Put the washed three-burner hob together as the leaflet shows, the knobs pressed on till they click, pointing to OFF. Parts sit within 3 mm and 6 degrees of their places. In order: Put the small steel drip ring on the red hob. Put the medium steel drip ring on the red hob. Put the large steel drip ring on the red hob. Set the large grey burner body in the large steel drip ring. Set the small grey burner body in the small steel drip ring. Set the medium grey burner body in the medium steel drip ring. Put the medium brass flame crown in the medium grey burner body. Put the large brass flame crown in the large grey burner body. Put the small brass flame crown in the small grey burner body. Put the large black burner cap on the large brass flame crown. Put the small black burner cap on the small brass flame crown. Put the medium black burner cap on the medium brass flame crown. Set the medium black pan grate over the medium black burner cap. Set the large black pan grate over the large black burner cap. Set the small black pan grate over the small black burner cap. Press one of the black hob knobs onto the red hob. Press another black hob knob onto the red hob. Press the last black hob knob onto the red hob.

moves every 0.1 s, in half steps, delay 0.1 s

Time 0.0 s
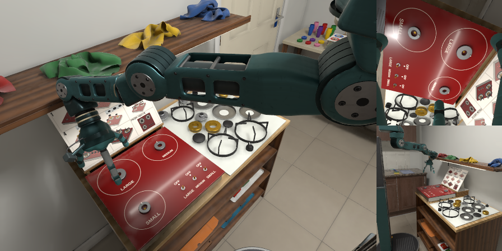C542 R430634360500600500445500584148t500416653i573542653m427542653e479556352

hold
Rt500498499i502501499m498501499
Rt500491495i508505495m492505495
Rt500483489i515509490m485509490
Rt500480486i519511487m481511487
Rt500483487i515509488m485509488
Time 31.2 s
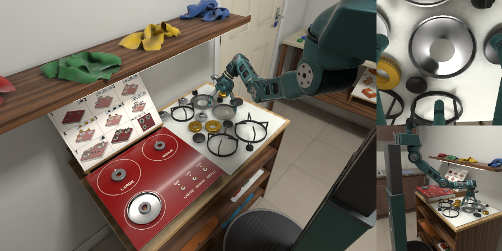C542 R540691502500600500599500515148t500417652i572542653m428542653e569629439

hold
hold
R500500500
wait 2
R499518498500502500500
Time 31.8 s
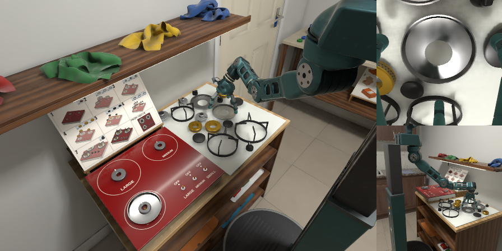C542 R540692502500600500599500514148t500417652i572542653m428542653e569629439

R500534497
R500542497
R500538500
R500530500
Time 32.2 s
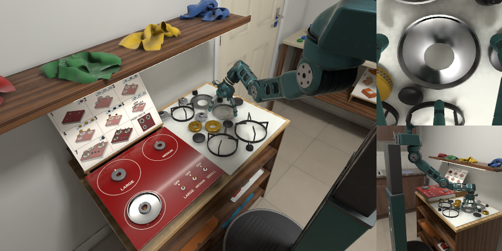C542 R540698501500600500599500514148t500417652i572542653m428542653e569628440

R500520500
R500510500
R500506500
hold
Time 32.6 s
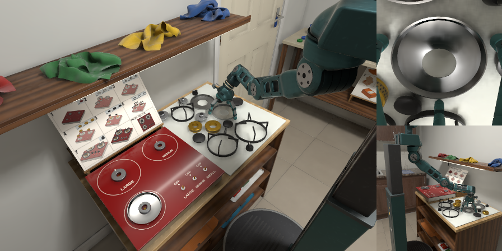C542 R540702501500600500599500514148t500417652i572542653m428542653e568627441

hold
hold
R500500500498500501500t500507500i495497500m504498500
Rt500513500i490494500m509495500
Rt500512500i490494500m509495499
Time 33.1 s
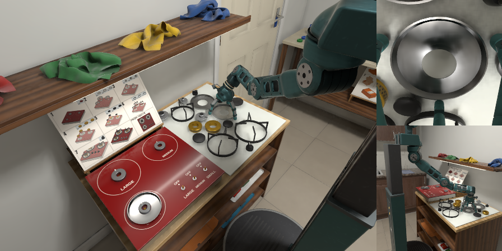C542 R540702502500600500599500514143t500421653i569540653m430540653e569626442

Rt500508500i491495499m509495499
Rt500497501i498499501m500500501
Rt500501502i492495503m506496503
Rt500507503i486492504m513493504
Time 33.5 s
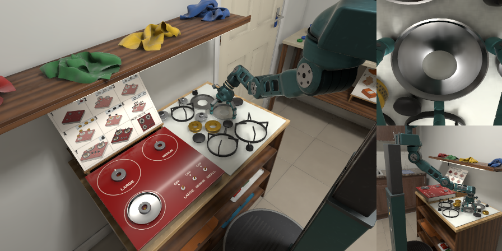C542 R540703502499600500599501514134t500425653i565538652m434538652e569626442

Rt500511502i484491503m515491503
R500492500
R498480501i486491502
R492462496i486491502m514491502
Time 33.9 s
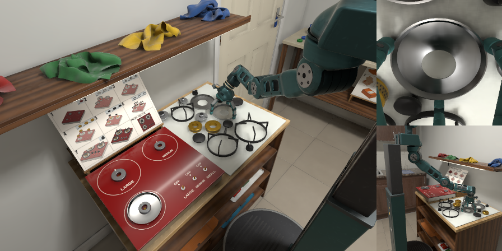C542 R540701502499600500599501514131t500426654i564537653m436537654e569627441

R481446490501496502500i486491502m514491502
R464440475501490502500i486491502m514491502
R441442458500486500500
R428452438500482500500i486491502m513491502
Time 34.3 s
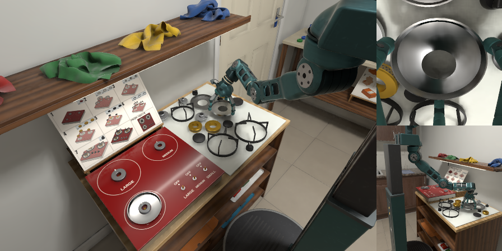C542 R533689497499600500598501519131t500426653i564537653m436537653e566632436

R424464428500478500500i486490502m513491502
R426474421498476501500i486490502m513491502
R428478417497476500500i486490502m513490502
R430482415497476500500i486490502m513490502
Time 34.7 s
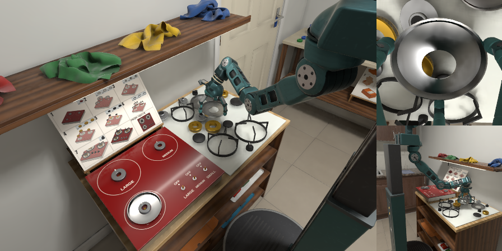C542 R519684483499600500594501533131t500426653i563537653m436537653e559638427

R430484415500474500500i486490502m513490502
R427486418500474500500i486490502m513490502
R424486420500474500500i486490502m513490502
R420486426500474500500i486490502m513490502
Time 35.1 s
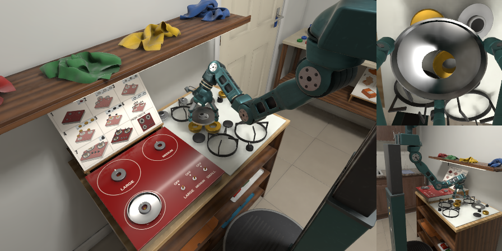C542 R502680464499600500586500552131t500426653i563537653m436537653e552641420

R417484428500472500500i487489502m513490502
R414484434499472498500i487489502m513489502
R409486438497474500500i487489502m513489502
R406486440498476501500i487489502m513489502
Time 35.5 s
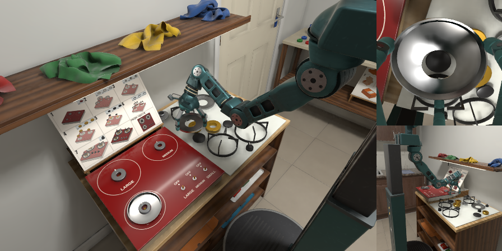C542 R485677450500600500574500567131t500426653i564537653m436537653e541638416

R408486439500476503500t500509501i487489502m512489502
R409488435501476502500i487489502m512489502
R414492431500478500500i487489502m512489502
R423500432500478500500i487488502m512489502
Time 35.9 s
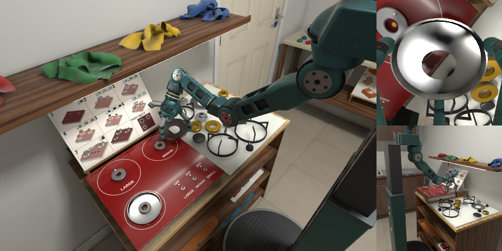C542 R468675438500600500563500578131t500426653i563537653m436537653e529631412

R436510439500480500500t500509502i487488502m512488502
R456522453501486502500i487488502m512488502
R475532474i487488502m512488502
R492530491498498501500i487488502m512488502
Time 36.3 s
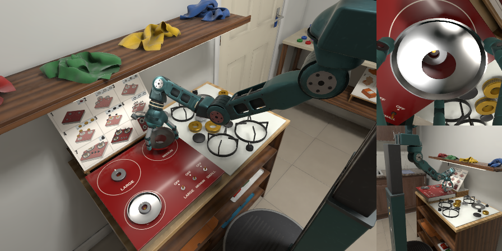C542 R456678427500600501553499585131t500426653i563537653m436537653e522627408

Ri488488502m512488502
R501502502i488488502m512488502
Ri488488502m512488502
Ri488488502m512488502
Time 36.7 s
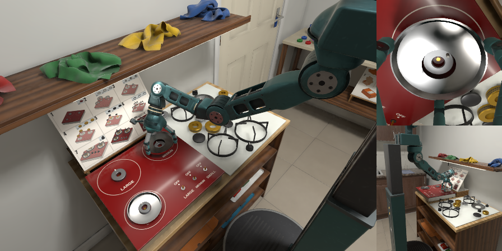C542 R456681426500600500553500585131t500426653i563537653m436537653e522627408

R500502500i488488502m512488502
R502506499i488488502m511488502
R502510499i488488502m511488502
R502512499i488488502m511488502
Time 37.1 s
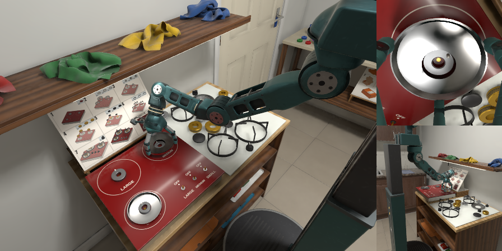C542 R456683426500600500553500585131t500426653i563537653m436537653e522628408

R502512499t500510501i488488502m511488502
R500510500i488488502m511488502
R500510500i488488502m511487502
R500512500t500510502i489488502m511487503
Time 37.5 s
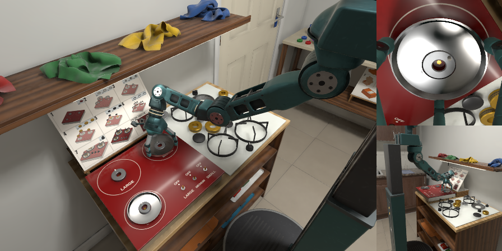C542 R456685426500600500553500585131t500426653i563537653m436537653e523628408

R500512500i489488502m511487502
R500508500i489488502m511487502
R500504500i489488502m511487502
Ri489488502m511487502
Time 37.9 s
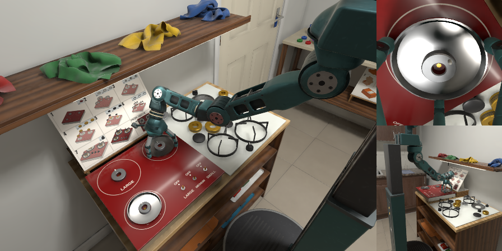C542 R456687426500600500553500585131t500426653i564537653m436537653e522628408

Ri489488502m511487502
Ri489488502m511487502
Ri489487502m511487502
Rt500508501i491491502m509491502
Rt500503501i497496501m503496501
Rt500499500i501500500m499500500
Rt500499500
Rt500498500i501501500m499501500
Rt500498500i502501500m498501500
Rt500495500i505503500m495503500
Rt500495500i505503500
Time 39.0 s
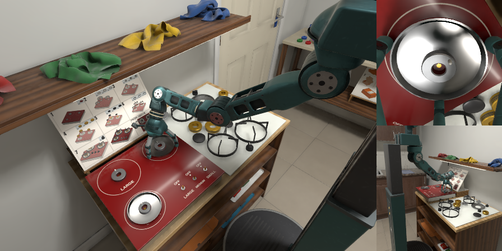C542 R456687426500600500553500585140t500422653i567539653m432539653e523628408

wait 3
Rt500500499
hold
hold
R503486500t500494498i505503498m495503498
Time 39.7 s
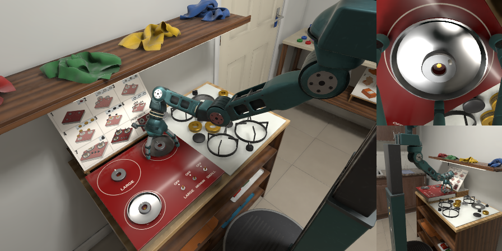C542 R456687426500600500553500585147t500418652i571541653m429541653e523628408

R504472502t500489495i510506494m490506494
R507458515498508504500t500484491i514508490m486508490
R510452528498516507500t500485489i514508489m486508489
R520454546496524511500
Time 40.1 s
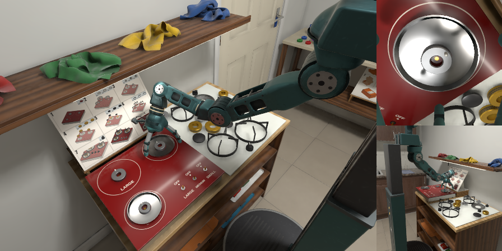C542 R457678430496600499559503581148t500401642i585549643m415549643e525630409

R526460556493528514500t500495497
R533468561493530516500t500498499
R535472562493532516500
R539474559491532518500
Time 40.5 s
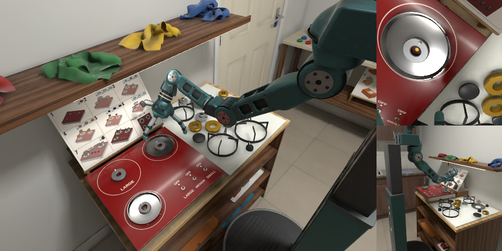C542 R464671442484599496574515565148t500397640i588551641m412551641e533634414

R540474558493532519500
R540476558493532519500
R538478562493530519500
R534480566493530519500
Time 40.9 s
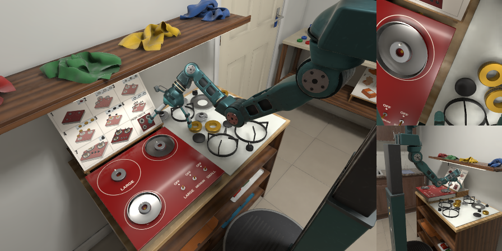C542 R471667453471596495583527549148t500397640i588551641m412551641e543638417

R531482568493530519500
R527484574494530521500
R527486579494530521500
R525490583494530521500
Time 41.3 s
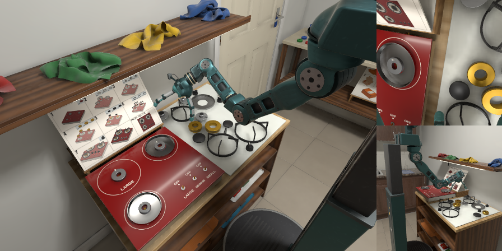C542 R477663470455589499586544526148t500397640i588551641m412551641e550639421

R523492590494530521500
R525496596495530519500
R529500601496532517500
R533506600496534517500
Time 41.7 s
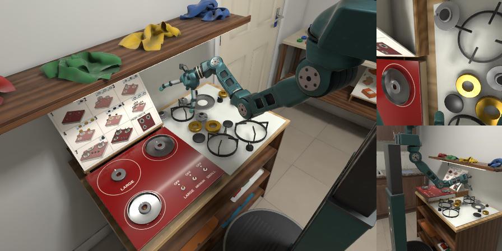C542 R481662488445584505584554507148t500397640i588551641m412551641e555637428

R536508600497534515500
R544514596497534513500
R547518594498534510500
R553524589496534508500
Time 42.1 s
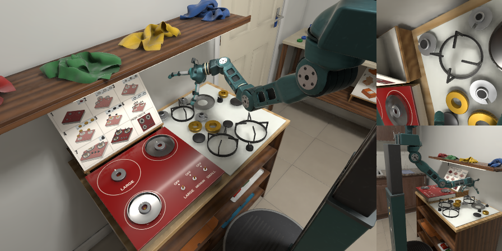C542 R491665511440578518576563484148t500397640i588551641m412551641e560632434

R556528583498532507500
R556534571497530505500
R550536554497524503500
R535536536498518501500
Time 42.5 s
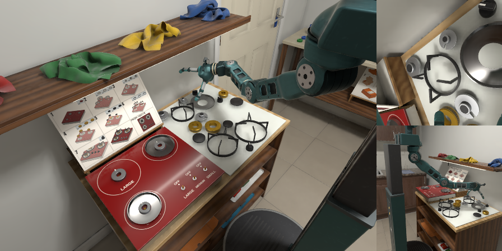C542 R501671523441576526570564469148t500397640i588551641m412551641e563627440

R522534521500512500500
R510520509
hold
R500500500
